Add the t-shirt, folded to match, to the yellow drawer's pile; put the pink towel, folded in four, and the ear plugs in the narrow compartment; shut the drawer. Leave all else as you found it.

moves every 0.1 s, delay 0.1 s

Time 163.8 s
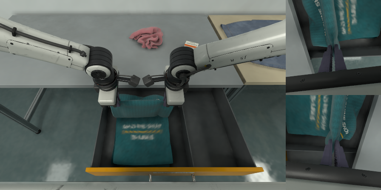C555 R527629321500598519500481598007e591527294 L476629321500598520501520402008e415523293 E500554

R500516480 L500516480e497514501
R500516480 L500517480501500500500e495520501
R500516480500500500500 L500517481
R500516481501500500500 L500516481
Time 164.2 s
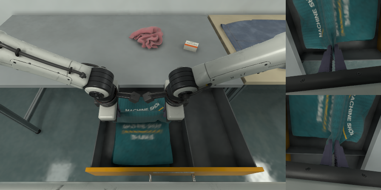C555 R527637311500598520499480598007e591531294 L476637311500598521501521402008e414530294 E500554

R501517481 L500516481
R500517481501500500500 L500516482501500500500
R500516482 L500516482
R500516482501499500500e494511502 L500516482501500500500e495525498
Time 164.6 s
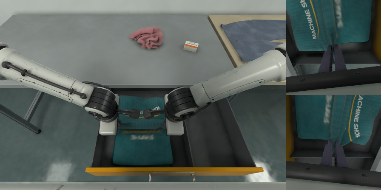C555 R527644304500598521500479598007e590538295 L476643304500598521500521402008e415536294 E500554

R501516483 L500516482e495527497
R500515483501500500500 L499516483501499500500
R500516483 L500516484
R500516483 L500516483501500500500
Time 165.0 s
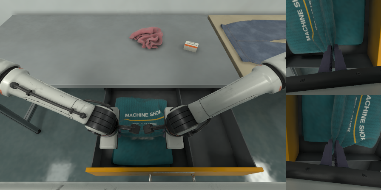C555 R527651297500597523500477597007e587544295 L476651296500597523501523403008e414546294 E500554

R500515484501499500500 L500515484e499522496
R501514486e500521497 L500514486501500499500e495525492
R500514487e504525494 L500514488e498520494
R500513489e502521494 L500513488e501516496
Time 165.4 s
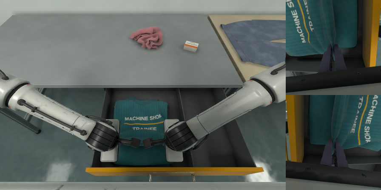C555 R527657290500597524499476597007e587553294 L476657290500597524501524403008e414555292 E500554

R501512490 L500513489
R501512491 L500512491
R500512491 L500511492e500514495
R500510492 L500510492e497516493
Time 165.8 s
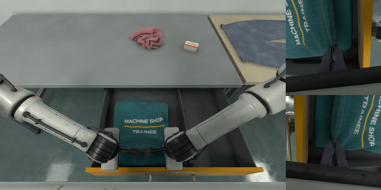C555 R527663286499597524499476597007e587558293 L476663285500597524501524403008e414561290 E500554

R500508493 L500508494e495515492
R500506495 L499506496
R500504497 L499504497
R500502498 L500503497
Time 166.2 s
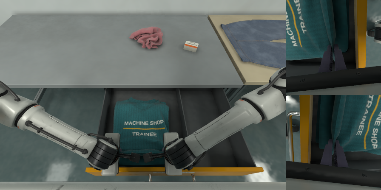C555 R527666283499597524499476597007e586561292 L476666283500597524501524403008e413565288 E500554

hold
hold
hold
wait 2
R500500500500500499504
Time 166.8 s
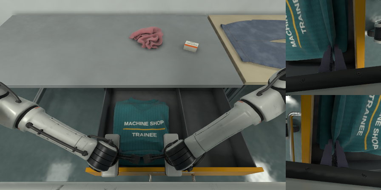C555 R527666283499597524499476597007e586561292 L476666282500597524501524403008e413566287 E500554

hold
R500499500500500500512 L500499500500500500512
R500498499 L500497500
R500496499500500500516 L500496500500500500519
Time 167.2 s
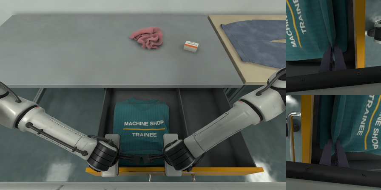C555 R527666283500597524499476597019e586561292 L476666282500597524500524403008e413565288 E500554

R500493500 L500493499499500500500
R500490500499500500500 L500490499498500500507
R500487499498500500500 L500488499
R500486498498500500500 L500486498498499500500
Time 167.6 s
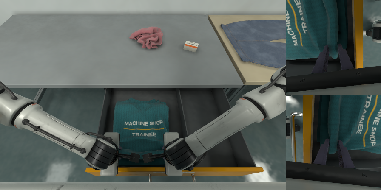C555 R527662282500597522499478597026e587559293 L476662282500597522500522403028e412563288 E500554

R501484498498500500500 L499484498
R500483498497500500504 L499482499498500501500
R501481500497500500500e503482503 L499481499497500501500
R502480501497500500505 L498480501497500500504
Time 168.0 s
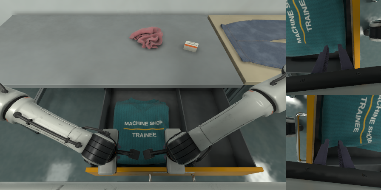C555 R527654282500598519499481598029e589552293 L476654281500598519501519402028e410558289 E500554

R504477503497500500500 L496478503497500500500
R506475504497500500500 L494475505496500500500e490475501
R507472507496500500500 L493472507496500500500
R508471509496500499500 L492470509496500500500
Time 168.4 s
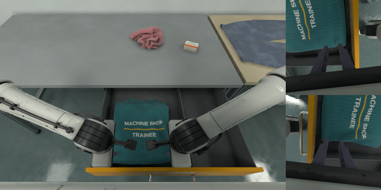C555 R529643284499599514499486599031e594542293 L473643283500599514501514401032e405548289 E500554

R509470511496500499500 L491470510496500500500
R510470512496500500503 L490470511497500500503
R511471515497500500500e516473490 L490471514497500500500
R512473519497500500504 L489473517497500501500
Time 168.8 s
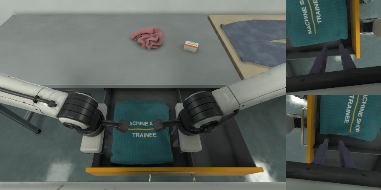C555 R534630289500600509499491600031e602531289 L469630288501600509501509400035e398537286 E500554

R514475524 L488475520497500501500
R515477528498500500500 L488477523498500500500
R516478531 L487478525499500500500
R517479533499500499500 L486479527499500500503
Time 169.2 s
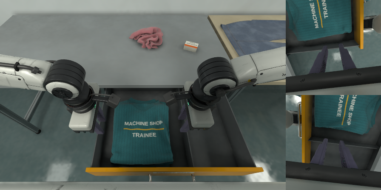C555 R540619301499600505499495600035e609524283 L464619298500600506501506400035e393531281 E500554

R517479534499500499500 L487479528
R517479534499500500503 L487479528499500501500
R516479534499500500500 L486479528499500501500
R517479534499500499500 L487479528499500500500e499490497
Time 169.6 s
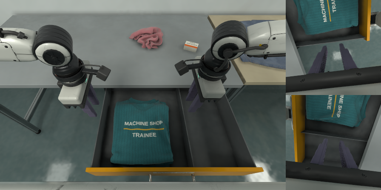C555 R547610316499600503499497600037e612522280 L458610310500600504500504400038e390527279 E500554

R516479534499500499500e497492500 L487479528499500500500e501490499
R516479533e495492502 L487480527499500500500e502492500
R517479533499500500500e494493503 L487480527499500500500
R517481533e492495505 L487480526499500501503
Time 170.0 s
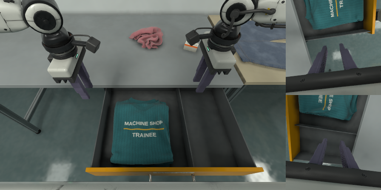C555 R555600330500600501499499600038e610518281 L452601322501600502500502400038e391523278 E500554

R515482531e492498506 L488481524
R513484526500500499500 L490484522499500500500
R510488519 L492488517
R507491514500500500500 L494492511
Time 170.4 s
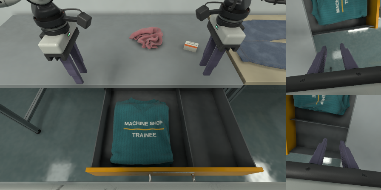C555 R560594342500600500499500600038e607518283 L448594332501600500500500400041e393521280 E500554

R504495509 L496495506
R501498504 L499497503
R500500501 L500499502
hold
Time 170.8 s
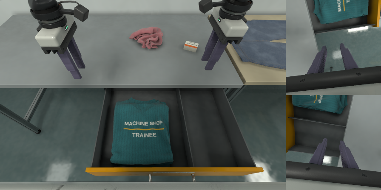C555 R561592344500600500499500600038e606518284 L447592333500600500500500400041e394521280 E500554

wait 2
B500500502
B499500506
B498500513
B498500520
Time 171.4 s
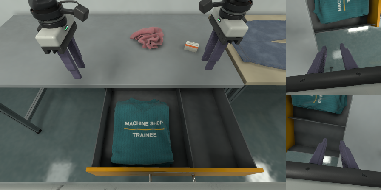C555 R561592344500600500499500600038e605518284 L447592333500600500500500400041e393521279 E500554

R499499500 L499500500 B498500527
L499500500 B497500534
L499500500500499500500 B496500541
R499500500 B496500546
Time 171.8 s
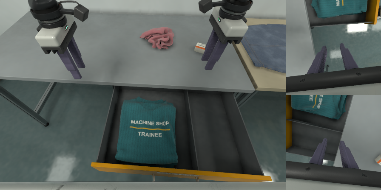C555 R561592344500600500499500600038e605518285 L446592333500600500500500400041e392521278 E500554

L499500499 B495500552
B495499557
B494499562
B494500567
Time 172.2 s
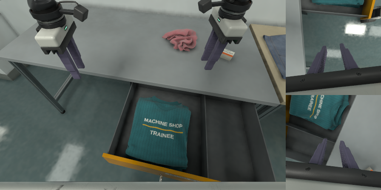C555 R561592344500600500499500600038e604518286 L446592333500600500501500400041e392521277 E500554

B493500571
L499500500 B493500574
R499500500 B493499577
R500500500500500500500 B493499579
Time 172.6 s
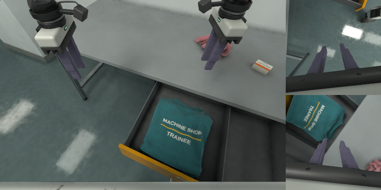C555 R561592344500600500499500600038e603518287 L446592333500600500501500400041e391521276 E500554

R500500500 B493499581
B492500583
B492500584
B492499583
